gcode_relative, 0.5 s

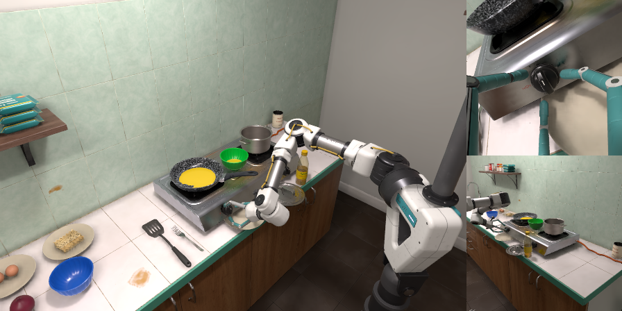R 590 -375 73, 61 -62 -50, -66 -5 -75, 57, tips 0 -35 199, 30 18 199, -31 17 199. Base. Camera 563 686 1040, 1 -84 -54, -100 0 -1

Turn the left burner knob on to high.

G91 G1 X6.1 Y-6.0 Z-4.7 A0.0 B0.0 C0.0 S57.8
